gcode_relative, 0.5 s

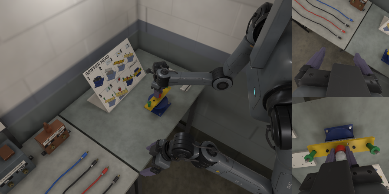R 451 -282 119, 0 0 -100, 35 94 0, 34. L 399 237 305, 57 0 -82, 0 -100 0, 94. Base. Camera 321 598 1116, 15 -64 -76, -97 -23 0

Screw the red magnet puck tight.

T1 G91 G1 X0.1 Y-0.4 Z0.0 A0.0 B0.0 C3.0 S43.8
